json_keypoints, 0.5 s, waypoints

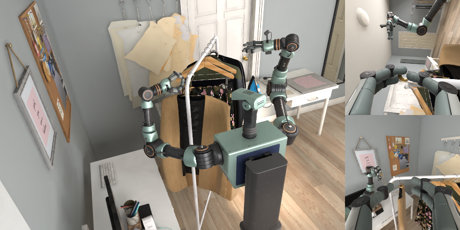R 404 -163 1009, 58 80 -15, 81 -58 1, 36, tips 0 -27 145, 12 26 147, -12 26 147. L 442 197 888, 17 -98 5, 1 -5 -100, 6, tips 0 16 130, 12 0 129, -12 -14 133. Camera -905 595 1545, 83 -19 -53, -28 -95 -10
{"right": {"points": [335.0, -259.6, 1026.3, 381.3, -146.8, 1008.4, 427.0, -179.5, 1009.1], "thumb": [0.0, -27.0, 145.4], "index": [11.5, 26.2, 146.5], "middle": [-11.5, 26.2, 146.5]}, "left": {"points": [421.1, 315.1, 881.4, 442.0, 196.4, 874.6, 441.7, 197.8, 900.8], "thumb": [0.0, 16.2, 129.8], "index": [11.5, 0.0, 129.3], "middle": [-11.5, -14.2, 132.7]}}

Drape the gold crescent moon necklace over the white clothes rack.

{"right": {"points": [335.1, -259.5, 1026.2, 381.4, -146.7, 1008.4, 427.2, -179.4, 1009.0], "thumb": [0.0, -26.4, 144.7], "index": [11.5, 26.8, 147.1], "middle": [-11.5, 26.6, 146.8]}, "left": {"points": [428.2, 324.1, 812.4, 434.2, 204.2, 802.6, 434.2, 204.3, 822.6], "thumb": [0.0, 12.6, 128.5], "index": [11.5, 0.1, 130.2], "middle": [-11.5, -7.9, 129.4]}}
